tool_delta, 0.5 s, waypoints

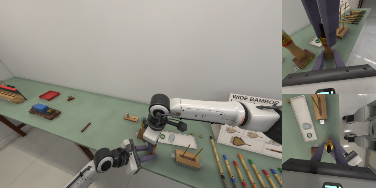R 59 466 217, 0 100 0, -51 0 -86, 41. L 60 550 217, 77 55 31, 37 0 -93, 34. Base. Camera 574, 0 60 80, 100 0 0

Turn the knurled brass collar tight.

R500500501500500501486 L497500501500499500490 B500500500
